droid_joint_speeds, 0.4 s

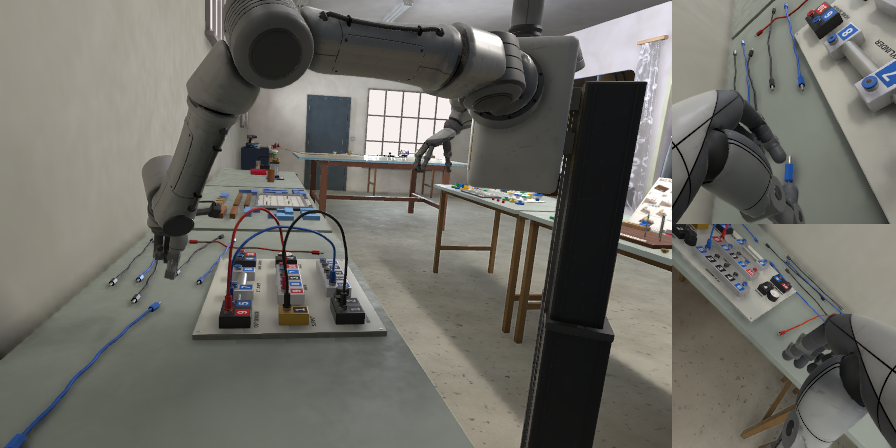R joints 69 135 -92 127 141 -43 -65, 309 -540 302, 0 0 -100, 71 71 0, 104, tips 9 -10 133, 25 112 135, 7 113 135, -11 113 131. L joints 75 69 -121 84 5 13 76, 662 367 99, 7 5 -100, -65 76 0, 12, tips 16 -31 122, 18 -71 124, 7 -47 80, -11 -43 71. Torso joints 862. Base. Camera 17 1041 400, 38 -90 -20, -92 -40 5

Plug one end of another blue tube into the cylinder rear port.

[0.00, 0.00, 0.00, 0.00, 0.00, 0.00, 0.00, 0.00, 0.000, 0.000, 0.000, 0.000, 0.000, 0.000, 0.000, 0.000, 0.000, 0.000, 0.000, 0.000, -0.18, -0.13, 0.17, -0.06, 0.63, -0.34, 0.70, 0.88, 0.000, 0.000, 0.000, 0.000, 0.000, 0.000, 0.000, 0.000, 0.000, 0.000, 0.000, 0.000, 0.000, 0.000, 0.000, 0.000]
